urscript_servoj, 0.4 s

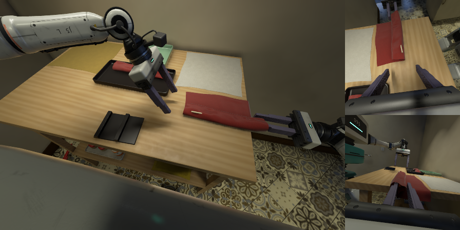R joints 34 43 -36 54 144 -94 76, 477 -223 15, -1 100 0, 100 1 -1, 30. L joints 93 49 -93 105 -71 66 -38, 455 107 66, 0 -47 -88, -100 -1 1, 94. Torso joints 314. Base. Head 14 54. Camera 141 18 423, 56 14 -81, 25 -97 0
servoj([0.5959, 0.7592, -0.6288, 0.9392, 2.5116, -1.6414, 1.3209]) # right
rq_move(194) # right
servoj([1.6288, 0.8606, -1.6257, 1.8252, -1.2413, 1.1564, -0.6571]) # left
rq_move(68) # left
set_torso([0.314])
set_base([0.000, 0.000, 0.0000])
set_head([0.2510, 0.9483])

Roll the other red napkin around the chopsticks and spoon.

servoj([1.7220, 0.5970, -1.6928, 1.7521, -1.3538, 1.2843, -0.4304]) # left
rq_move(84) # left
set_base([0.000, 0.000, 0.0001])
